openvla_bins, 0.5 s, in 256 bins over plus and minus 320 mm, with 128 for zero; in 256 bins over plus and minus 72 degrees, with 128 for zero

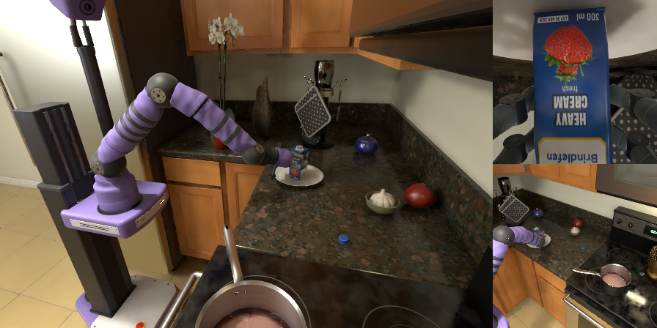R 205 -19 1004, 73 6 68, -63 -31 71, 50, tips 18 -34 146, 18 32 147, -18 33 147, -18 -32 146. Camera 499, -3 -90 -43

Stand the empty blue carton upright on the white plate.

128 128 128 128 128 128 119 128 123 129 128 135 129 128 135 129 128 121 129
